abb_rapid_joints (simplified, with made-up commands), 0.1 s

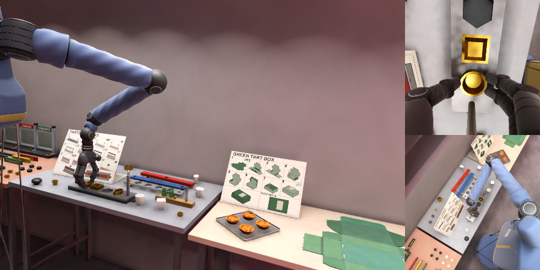R joints 76 48 -122 121 -57 -29 -13, 479 -257 848, 0 0 -100, -99 17 0, 47, tips 0 -35 176, 15 34 177, -15 35 178. Torso joints 929. Base. Camera -900 -1172 1419, 96 20 -17, 22 -97 7
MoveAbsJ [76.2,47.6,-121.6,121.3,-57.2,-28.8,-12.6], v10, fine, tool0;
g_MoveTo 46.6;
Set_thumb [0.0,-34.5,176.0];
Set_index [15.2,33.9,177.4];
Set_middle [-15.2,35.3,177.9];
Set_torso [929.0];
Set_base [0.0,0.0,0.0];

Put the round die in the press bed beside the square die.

MoveAbsJ [76.2,47.7,-121.6,121.4,-57.3,-28.8,-12.6], v10, fine, tool0;
g_MoveTo 31.9;
Set_thumb [0.0,-19.8,172.1];
Set_index [15.2,22.0,174.1];
Set_middle [-15.2,23.5,175.0];
